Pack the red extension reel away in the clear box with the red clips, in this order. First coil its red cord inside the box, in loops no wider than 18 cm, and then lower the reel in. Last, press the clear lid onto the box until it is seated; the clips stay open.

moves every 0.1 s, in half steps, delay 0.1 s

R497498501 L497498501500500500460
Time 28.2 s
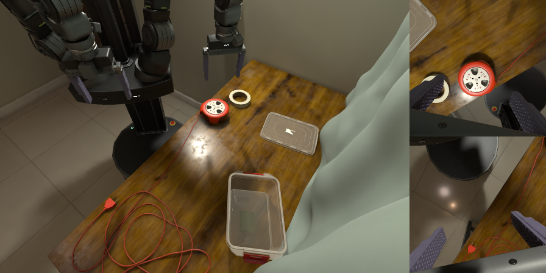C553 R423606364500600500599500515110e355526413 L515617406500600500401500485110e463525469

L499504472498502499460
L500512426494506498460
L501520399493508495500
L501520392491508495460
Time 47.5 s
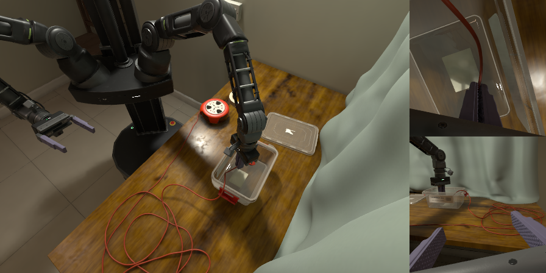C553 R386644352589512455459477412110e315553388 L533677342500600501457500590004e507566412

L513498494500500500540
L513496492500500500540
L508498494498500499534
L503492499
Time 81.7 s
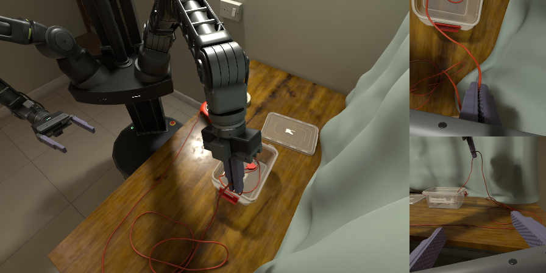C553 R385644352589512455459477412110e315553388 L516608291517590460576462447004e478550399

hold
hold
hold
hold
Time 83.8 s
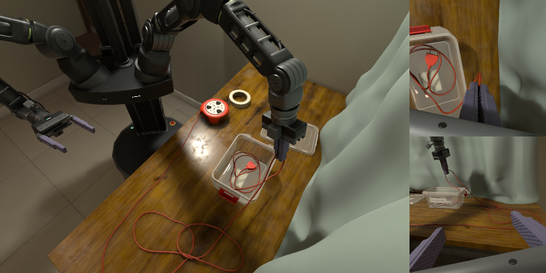C553 R386644352589512455459477412110e315553388 L558635329519596479552472420004e496553409

L487546574518534502500
L471548571518534504500
L455550556515528505500
L448550541514520509500
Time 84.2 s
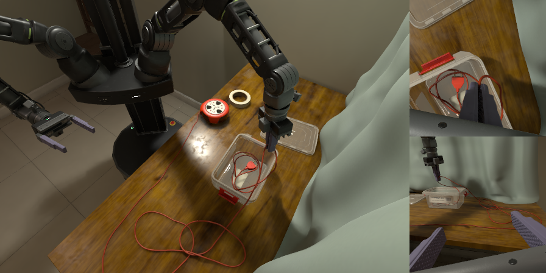C553 R386644352589512455459477412110e315553388 L554646344513598487530484406004e497550415

L444558527513506511500
L443566518513492513500
L449572508511478512500
L454576497509466511500
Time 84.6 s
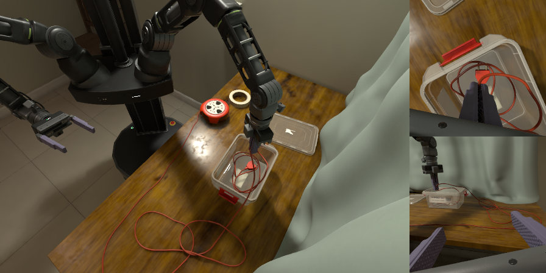C553 R386644352589512455459477412110e315553388 L541662349503600497533496406004e497553412

L457574483506454508500
L461564472501450503540
L478538478498468499540
L502510488499490497540
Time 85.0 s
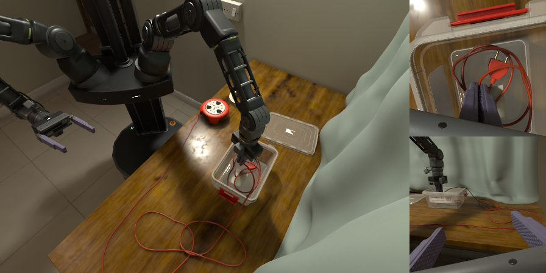C553 R386644351589512455459477412110e315553388 L534676345499600501559501419004e497559404

L513498492500500500540
L513498492500502500540
L508498494498500499533
L503492499
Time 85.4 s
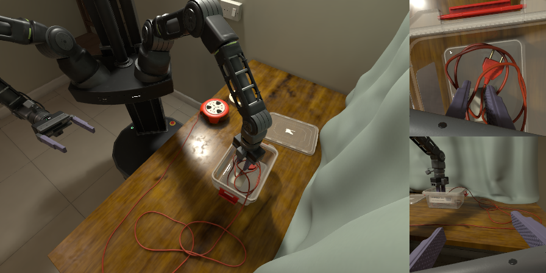C553 R386644352589512455459477412110e315553388 L536676343500600501560500420030e497562402

L501458503
L499424502e494466523
L497406501e493462527
L496408505500500500478
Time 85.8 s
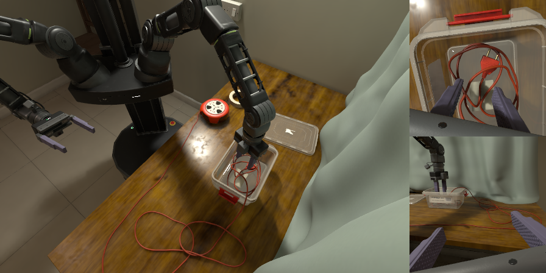C553 R386644352589512455459477412110e315553388 L537662343500600500561499421050e496556406

L488416511498500499500
L475426523497500497500
L459438534494500494500
L448448546490500492500
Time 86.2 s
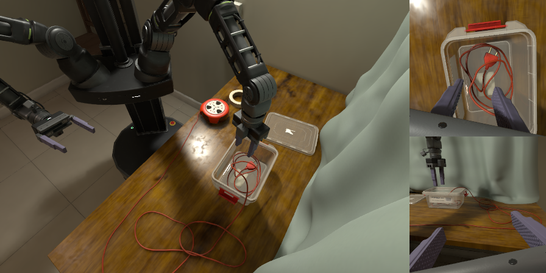C553 R386644352589512456459477412110e315553388 L531646347503600496561495421040e490543417

L443452550490500492500
L444456546490500492500
L464472530
hold
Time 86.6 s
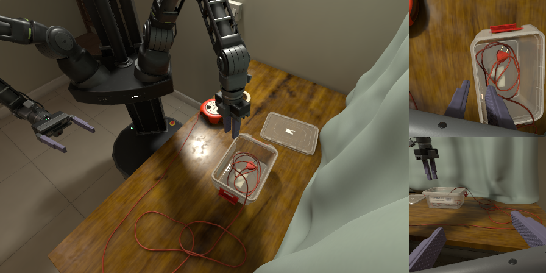C553 R385644352589512455459477412110e315553388 L520637356509599488560485421028e484533433

hold
hold
L484496461504518489500
L469492419508536477500
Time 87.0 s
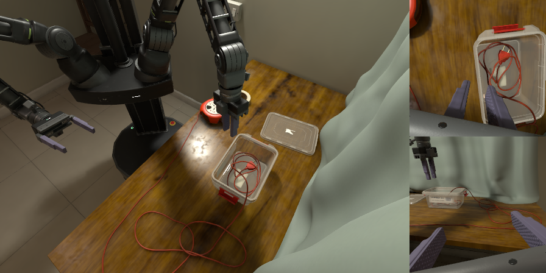C553 R386644352589512455459477412110e315553388 L520637352511599490555485418028e484533430

L461490400514544473500
L462490402515544474500
L461490404515542474500
L463490405517540474500
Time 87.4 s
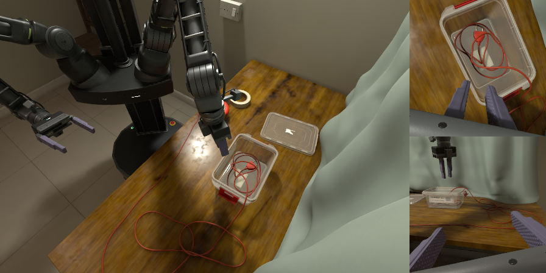C553 R386644351589512455459477412110e315553388 L512636333525597494527487405028e481538417

L469494405519540475500
L478502406517540474500
L496516408505536472500
L516530410493532472500
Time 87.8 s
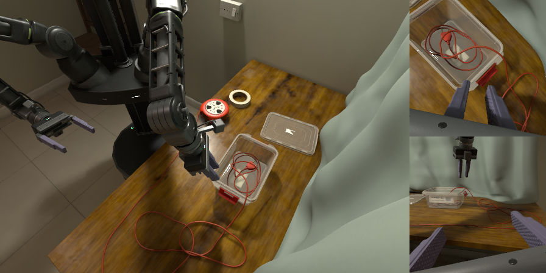C553 R385644351589512455459477412110e315552388 L507637309544589495493498400028e470552394

L533542412485532471500
L543550411483530469500e488552462
L546554410484528467500
L546558415484528467500
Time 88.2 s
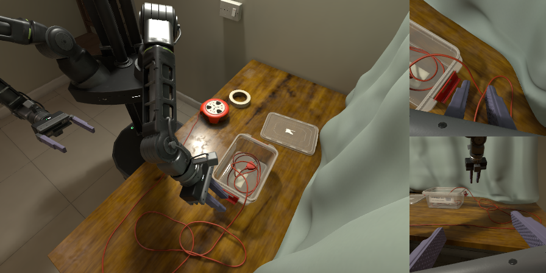C553 R385644352589512455459477412110e315552388 L515647289560576476471493405028e466565384

L543564430487524470500
L539570448489518477500
L534582469492510487500
L527590488
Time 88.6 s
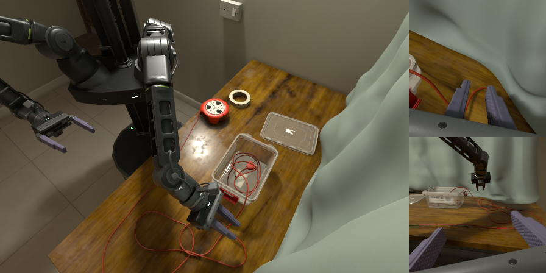C553 R385644352589512455459477412110e315552388 L522663277568563463457494410028e464582377

L522580499
L515562499
L510544501
L504530501499500502472
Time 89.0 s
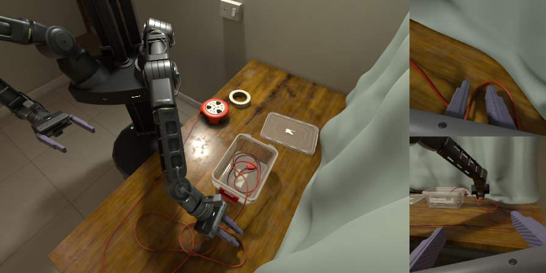C553 R385644352589512455459477412110e315552388 L526678276568563463457493410028e465595375

L502512501
L501504503
hold
hold
